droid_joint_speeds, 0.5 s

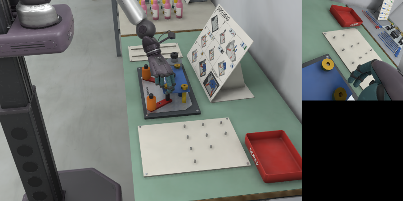R joints -54 84 -48 106 61 14 46, 483 -22 92, 0 -1 -100, 40 -92 1, 38, tips 15 21 124, 23 74 126, 6 74 126, -10 40 66, -21 39 60. Torso joints 908. Base. Camera 330 -1174 845, 7 82 -57, 99 -11 -3

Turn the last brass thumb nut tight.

[-0.08, 0.15, -0.18, -0.22, -0.06, 0.27, 0.19, 0.61, 0.000, 0.000, 0.000, 0.000, 0.000, 0.000, 0.000, 0.000, 0.000, 0.000, 0.000, 0.000, 0.000, 0.000, 0.000, 0.002, 0.000, 0.000, 0.000]
